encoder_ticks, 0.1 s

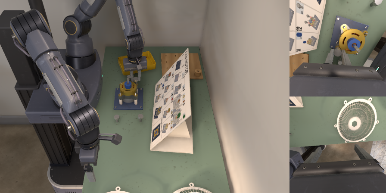R joints 21 1 -37 101 -11 62 -54, 231 -541 256, 0 0 -100, 0 -100 0, 110. L joints -21 42 13 116 -41 41 -12, 352 20 115, 0 1 -100, -98 -17 0, 24. Torso joints 580. Base. Camera 402 -1026 1086, 0 69 -73, 100 0 0
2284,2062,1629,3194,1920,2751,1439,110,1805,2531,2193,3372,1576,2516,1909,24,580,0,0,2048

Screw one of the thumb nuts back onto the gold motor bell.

2284,2062,1629,3194,1920,2750,1438,110,1870,2543,2273,3371,1514,2545,1615,0,580,0,0,2048
